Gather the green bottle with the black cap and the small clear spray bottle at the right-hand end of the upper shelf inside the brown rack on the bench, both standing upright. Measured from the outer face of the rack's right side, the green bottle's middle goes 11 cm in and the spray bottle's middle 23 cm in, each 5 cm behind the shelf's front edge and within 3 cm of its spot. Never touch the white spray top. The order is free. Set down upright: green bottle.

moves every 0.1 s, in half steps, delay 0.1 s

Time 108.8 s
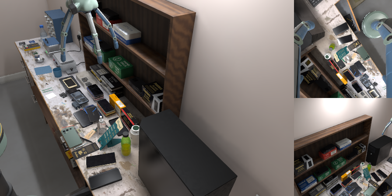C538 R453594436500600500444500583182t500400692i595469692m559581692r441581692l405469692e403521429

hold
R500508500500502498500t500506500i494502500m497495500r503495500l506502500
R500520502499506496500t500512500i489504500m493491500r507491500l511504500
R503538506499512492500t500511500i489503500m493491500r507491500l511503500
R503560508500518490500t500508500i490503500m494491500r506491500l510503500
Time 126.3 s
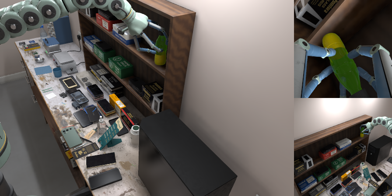C538 R520615491566571526566429526057t500465690i525492691m520528690r480528691l475492691e419565454

R500500500i483509494m485487495l520512492
Ri483509494m484487495r514482494l520512492
Rt500504499i489506496m490491497r509488496l513508495
Rt500501500i497501499m498498499r502497499l503502499
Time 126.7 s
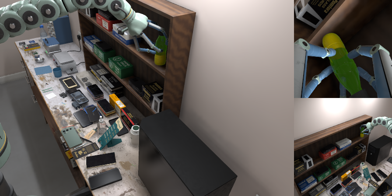C538 R520615491566571526566429526057t500465690i525492691m520528690r480528691l475492691e419565454

Rt500499500i501500500m500501500r500501500l499500500
Rt500499500i501500500m501501500r500501500l499500500
Rt500498500i501500500r500501500l499500500
Rt500497500i502499500m501501500r499501500l499500500
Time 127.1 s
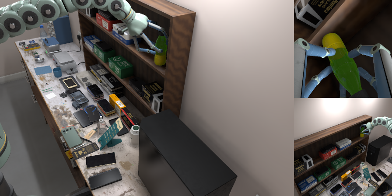C538 R520615491566571526566429526062t500464690i527491691m522530690r478530691l472491691e419565454

Rt500492500i509497500m504505500r497505500l491497500
Rt500487501i519494500m508512501r492511500l479493500
Rt500488501i518494500m508511501r492511500l481494500
Rt500494501m504505501r496506501
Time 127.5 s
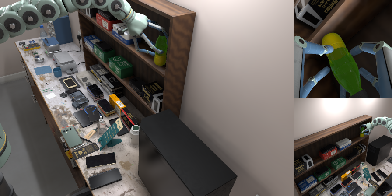C538 R520616491566571526566429527084t500452691i542486691m528539691r472539691l457486691e419565454

Rt500499500r499501500l497499500
hold
hold
hold
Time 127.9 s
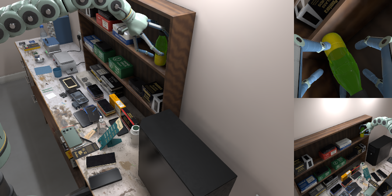C538 R520615491566571526566429527091t500449691i549484691m530542692r470542691l451484691e419565454

R489494496t500496500i504499500m502503499r498503500l496499500
R476486490t500493500i506498500m504505499r496505500l494498500
R459474482m503505500
R446468478i503499500
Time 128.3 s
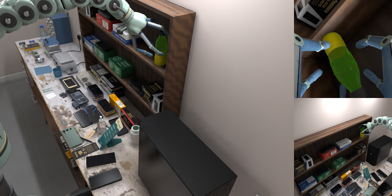C538 R517613490566570526565429526100t500443691i553483691m533545691r467545691l446483691e414556452

R429466471
R414466465
R404480466499500504500
R405506474497498507500
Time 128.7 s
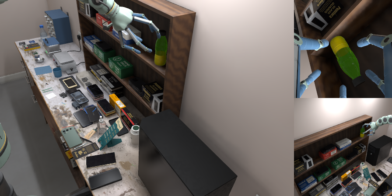C538 R501606484567569527564428526104t500442691i555482691m534547691r466547691l445482691e397539445

R417548488495496509500
R432578502496496511500
R445594512498496510500
R450598516497496509500
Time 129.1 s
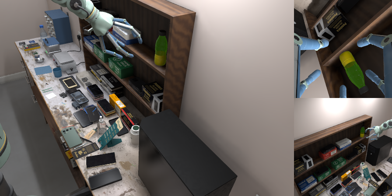C538 R484617482564572527566431528104t500442691i555482691m534547691r466547691l445482691e390538444

R452598516497494507500
R450600516495494509500
R450600516497496509500
R450600516497498507500t500503500i497501500m498498500r502498500l503501500
